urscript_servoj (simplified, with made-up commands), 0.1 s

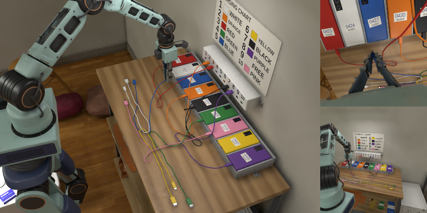R joints -37 55 -20 76 21 49 2, 594 256 83, 6 1 -100, 17 -98 0, 11. Torso joints 436. Base. Camera 240 -873 1087, 19 68 -71, 96 -28 -1
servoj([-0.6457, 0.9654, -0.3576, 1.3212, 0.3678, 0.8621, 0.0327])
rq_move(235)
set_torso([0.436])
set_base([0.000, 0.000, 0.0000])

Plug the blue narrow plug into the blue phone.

servoj([-0.6185, 1.0058, -0.3603, 1.3149, 0.3923, 0.8216, 0.0695])
rq_move(255)
set_base([0.000, 0.000, -0.0001])
